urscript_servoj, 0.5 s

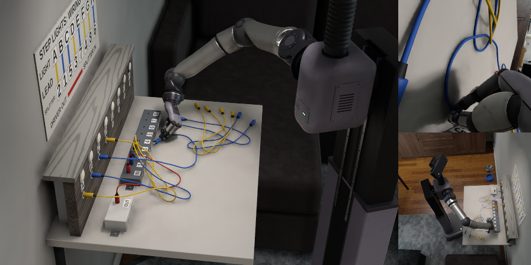R joints 44 78 97 68 -27 -56 -173, 419 -398 13, 62 11 -78, -34 93 -14, 0, tips 13 34 105, 13 46 106, 6 37 57, -8 35 50. Torso joints 832. Base. Camera 782 1289 1213, -23 -79 -57, -96 27 2
servoj([0.7659, 1.3589, 1.7008, 1.1936, -0.4769, -0.9845, -3.0155])
rq_move(255)
set_thumb([0.013, 0.034, 0.105])
set_index([0.013, 0.046, 0.106])
set_middle([0.006, 0.037, 0.057])
set_ring([-0.008, 0.035, 0.050])
set_torso([0.832])
set_base([0.000, 0.000, 0.0000])

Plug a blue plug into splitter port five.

servoj([0.2385, 1.4340, 2.1742, 1.2745, -0.3813, -1.0157, -3.0158])
set_thumb([0.014, 0.042, 0.102])
set_index([0.015, 0.035, 0.103])
set_middle([0.006, 0.036, 0.058])
set_torso([0.831])
